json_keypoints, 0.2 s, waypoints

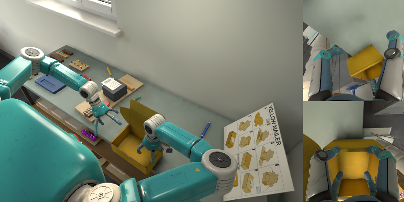R 381 -188 895, -1 6 -100, -69 73 5, 84, tips 0 -49 123, 48 0 123, 0 49 123, -49 0 123. L 385 88 893, -1 -42 -91, 99 11 -7, 126, tips 0 90 112, 41 0 123, 0 -90 113, -93 0 110. Base. Camera -2 -419 1699, 59 37 -72, 56 -83 3
{"right": {"points": [382.1, -195.4, 1014.4, 416.7, -225.9, 891.9, 345.1, -150.2, 897.4], "thumb": [0.0, -48.6, 123.4], "index": [48.3, 0.0, 122.8], "middle": [0.0, 49.2, 123.3], "ring": [-49.0, 0.0, 123.2]}, "left": {"points": [386.2, 138.7, 1001.5, 457.0, 96.4, 887.8, 312.2, 79.8, 897.6], "thumb": [0.0, 89.8, 112.3], "index": [40.9, 0.0, 123.1], "middle": [0.0, -89.7, 112.7], "ring": [-93.0, 0.0, 110.5]}, "base": [0.0, 0.0, 0.000]}

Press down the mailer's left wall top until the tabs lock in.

{"right": {"points": [380.3, -197.6, 1004.8, 416.8, -225.3, 882.2, 345.3, -149.5, 888.2], "thumb": [0.0, -49.4, 123.4], "index": [43.1, 0.0, 124.8], "middle": [0.0, 48.8, 123.3], "ring": [-49.2, 0.0, 123.5]}, "left": {"points": [385.1, 118.9, 1025.3, 444.5, 100.0, 904.5, 324.6, 58.4, 919.6], "thumb": [0.0, 61.0, 123.0], "index": [48.7, 0.0, 123.0], "middle": [0.0, -60.2, 123.5], "ring": [-60.8, 0.0, 123.5]}, "base": [-0.1, 0.0, 0.000]}
